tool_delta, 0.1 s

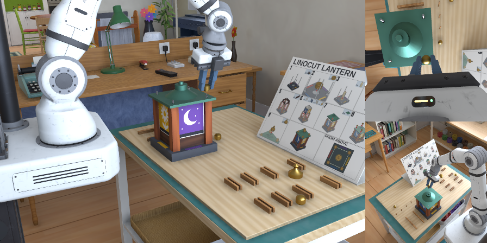R 63 321 1251, -16 94 30, 88 0 47, 24. Base. Camera 1368, -1 33 94, 100 3 0

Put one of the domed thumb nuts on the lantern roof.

R498500505500500500490
